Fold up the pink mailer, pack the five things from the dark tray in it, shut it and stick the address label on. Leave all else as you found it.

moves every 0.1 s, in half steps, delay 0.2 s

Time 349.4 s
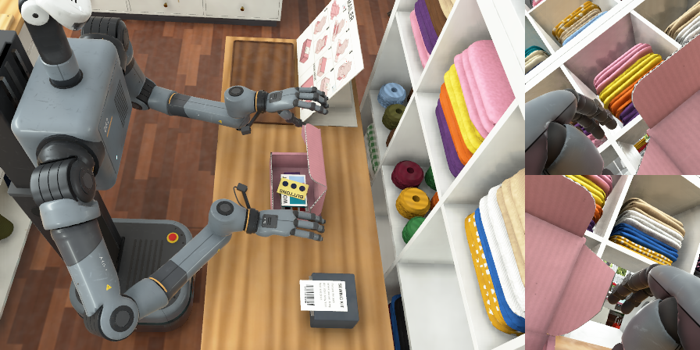C556 R542762386576564510564428475082t518497624i528596625m506596624r483596621e432742319 L548744465588547489454588513082t519502624i528404625m506404625r483404621e417767502

R523446500473468476500e513446474
R540460504484480485500
R554472513491490492500 L500500500
R557482515
R535490511
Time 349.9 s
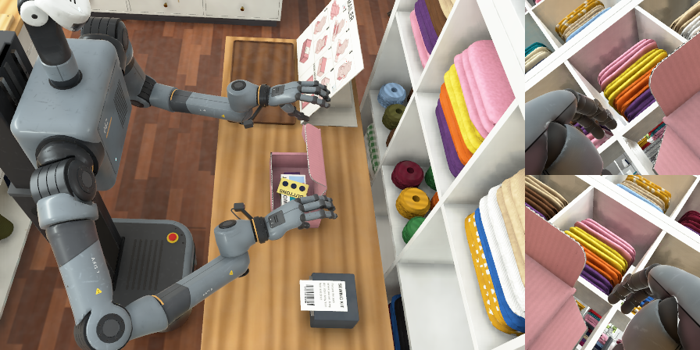C556 R548744385586548520545412516082t517497624i528596625m506596624r483596621e435727310 L549743469588547490454588513082t517503623i528404625m506404625r483404621e417766504

R510496503
hold
hold
hold
hold
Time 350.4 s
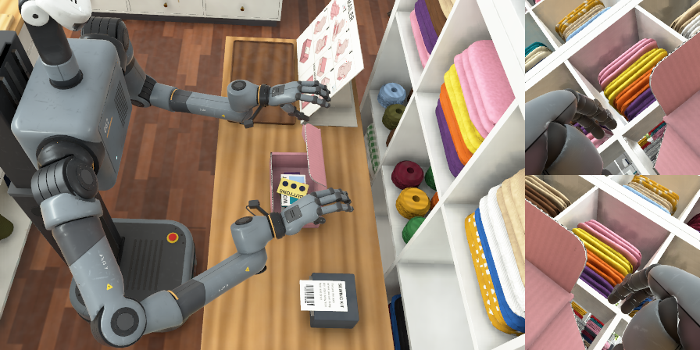C556 R556742387586547520544412518082t517497624i528596625m506596624r483596621e441728313 L549743469588547490454588512082t517503623i528404625m506404625r483404621e417766504

hold
L500502500
hold
hold
hold
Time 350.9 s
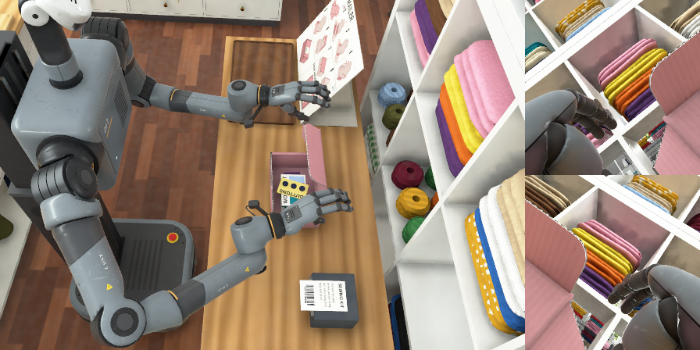C556 R556742387586547520544412518082t517497624i528596625m506596624r483596621e441728313 L549744469588547490454588512082t517503623i528404625m506404625r483404621e417766504

R495500509500502500500 L504500485500502500500
R490502518500504500500 L507502472500504500500
R491504521500506500500 L509502466500506500500
R490502522i500499500r500499500 L509502466500506500500t500499500r500501500
R484502526496500499500t500504500i500497500m500498500 L497502469504506498500i500501500m500501499
